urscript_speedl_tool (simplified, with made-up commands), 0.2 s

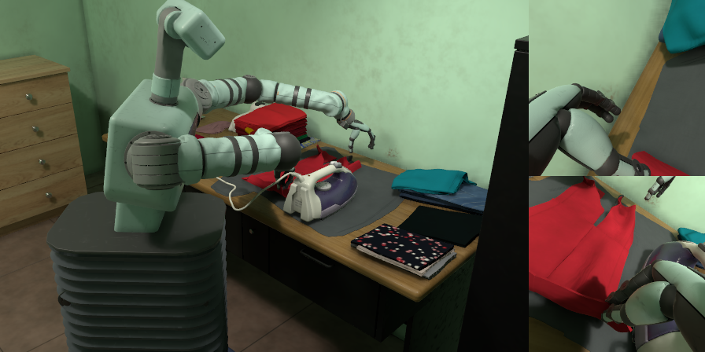R 46 736 1497, -16 98 15, 87 7 48, 0, tips 12 36 105, 19 44 106, 4 40 105. L 333 699 1718, 6 100 2, -94 6 -33, 64, tips 13 -1 105, 18 -78 105, 3 -78 105. Camera 788, 0 42 91, 100 1 0

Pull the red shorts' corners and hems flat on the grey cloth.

right: speedl(in_tool([0.000, 0.000, 0.000, 0.00, 0.00, 0.00]), a=5)
right: rq_move(255)
right: set_thumb([0.000, 0.000, 0.000])
right: set_index([0.000, 0.000, 0.000])
right: set_middle([0.000, 0.000, 0.000])
left: speedl(in_tool([0.000, 0.006, 0.005, 0.00, 0.00, -0.09]), a=5)
left: rq_move(50)
left: set_thumb([0.000, 0.000, 0.000])
left: set_index([0.000, 0.000, 0.000])
left: set_middle([0.000, 0.000, 0.000])
